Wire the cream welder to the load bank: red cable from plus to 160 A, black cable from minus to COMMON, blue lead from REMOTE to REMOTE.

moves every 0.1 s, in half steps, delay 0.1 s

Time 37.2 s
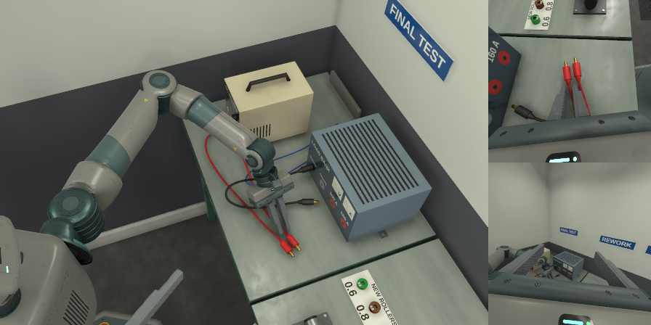C554 R490664312557507582582506443128e472728213 L529807413527586458416500446027e439731486

hold
hold
L503498494
L505498488
L510498480
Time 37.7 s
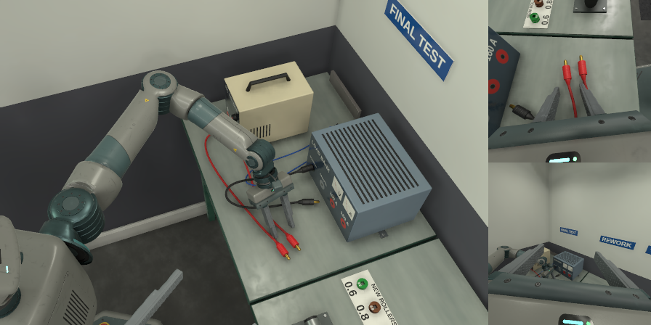C554 R490664312557507582582506443128e472728213 L529807413527586458416500446050e439731486

L513498474
L516498471
L517498470500500500489
L518500468
L517500470500500500484
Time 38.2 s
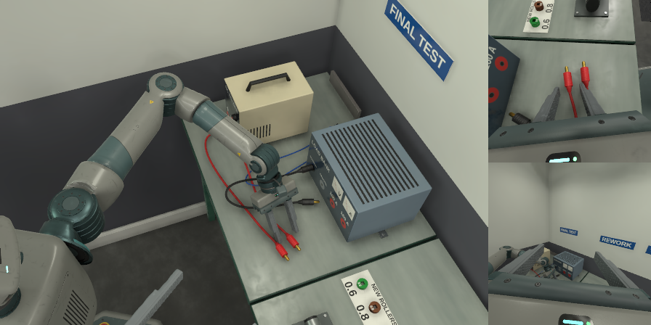C554 R490664312557507582582506443128e472728213 L532808409527586458416500446048e444732484

L516500474
L513500477
hold
L504500490
hold
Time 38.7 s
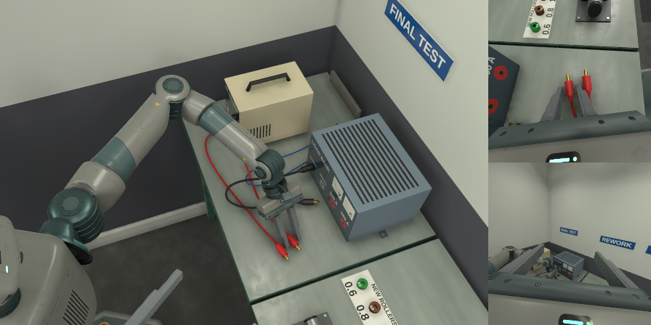C554 R490664312557507582582506443128e472728213 L535808404527587458416500446032e449732481

hold
L497500497499500499468
hold
L499500499
L499500499500500500500
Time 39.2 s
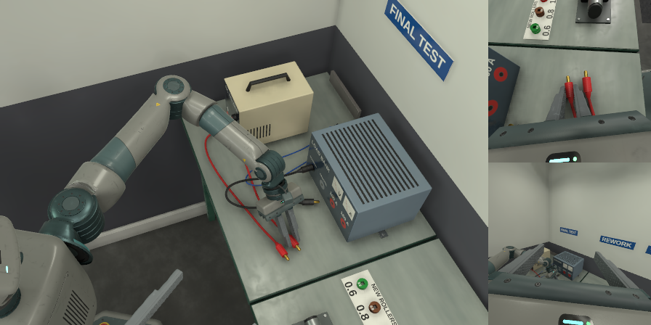C554 R490664312557507582582506443128e472728213 L535808404527586457416500446019e449732481

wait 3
L499490499501498499500
L500480500503494500500
L503460500504486501500
L506444503503476503500
L514440502503462503500
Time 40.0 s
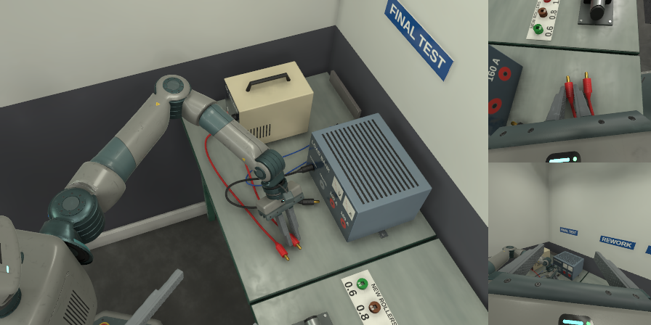C554 R490664312557507582582506443128e472728213 L536803404529587461419500441019e449731481

L523444505503448503500
Re501504499 L533458503503436503500e526484486
L540468504501428501500e535486480
L543478504500424500500e546488474
L544484505501422499500e554494471
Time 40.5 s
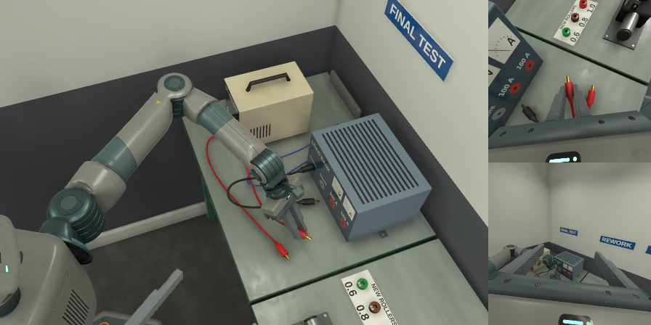C554 R490664312557507582582506443128e472728213 L541796405539588474445500416019e451729480

L543488507501420499500e561494463
L543490507501420499500e569496457
L541494508501418499500e572492452
L541498508500420497500
L541502508500428497500
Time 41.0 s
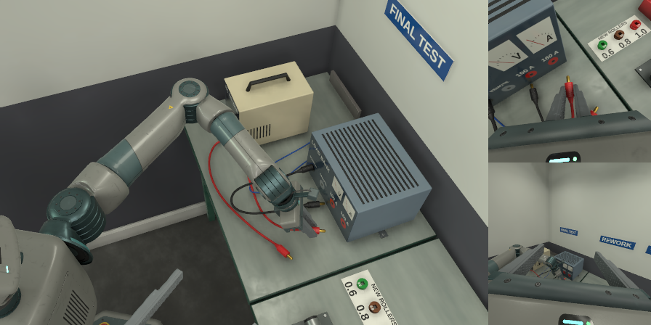C554 R490664312557507582582506443128e472728213 L551795407547588501501500400019e465727472

L543504509501438499500
L542506511500456500500
L539508511500470500500
L529506510
L519504506
